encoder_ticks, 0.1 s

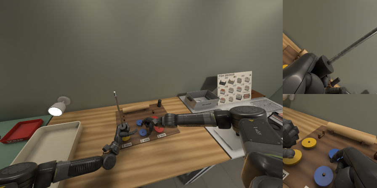R joints 71 56 -105 105 44 -19 76, 448 -146 44, -10 49 -86, 98 18 0, 49, tips 15 3 124, 15 90 125, 7 44 74, -10 41 66, -22 39 59. L joints 54 27 -107 94 107 56 39, 451 -64 134, 26 -96 10, -96 -27 -12, 12, tips 7 -4 123, 20 -28 77, 5 -33 71, -9 -31 67, -19 -30 65. Torso joints 360. Base. Head -15 36. Camera 80 -24 647, 78 -21 -59, -26 -97 0
2851,2683,853,3242,2550,1826,2910,49,15,3,124,15,90,125,7,44,74,-10,41,66,-22,39,59,2663,2353,827,3118,3271,2686,2496,12,7,-4,123,20,-28,77,5,-33,71,-9,-31,67,-19,-30,65,360,0,0,2048,1878,2458

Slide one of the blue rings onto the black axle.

2808,2667,882,3230,2506,1821,2934,49,15,3,124,15,90,125,7,44,74,-10,41,66,-21,39,59,2663,2353,827,3121,3273,2685,2492,13,6,-4,123,20,-28,78,5,-34,68,-10,-31,65,-17,-30,63,360,0,0,2048,1878,2458
